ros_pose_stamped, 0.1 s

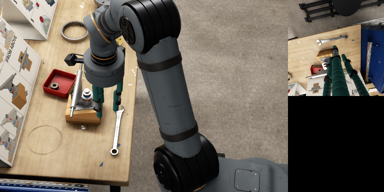R 405 -313 127, 1 -1 -100, -50 87 -1, 41. Camera 317 417 1076, -1 -63 -77, -100 -4 5
pose: {position: {x: 0.4054, y: -0.3125, z: 0.1273}, orientation: {x: -0.256, y: 0.967, z: -0.006, w: 0.002}}
gripper: {position: 0.0412}

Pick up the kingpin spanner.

pose: {position: {x: 0.3851, y: -0.2894, z: 0.0819}, orientation: {x: -0.256, y: 0.967, z: -0.003, w: -0.002}}
